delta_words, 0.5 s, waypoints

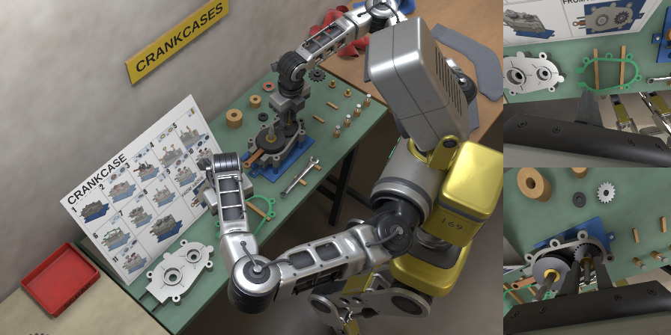R 99 1168 955, 0 100 0, 77 0 63, 25. L -58 1150 636, 0 100 0, 86 0 51, 0. Base. Camera 1282, 0 83 56, 100 0 0

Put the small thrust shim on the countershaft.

R down 5 open 15 B500500500
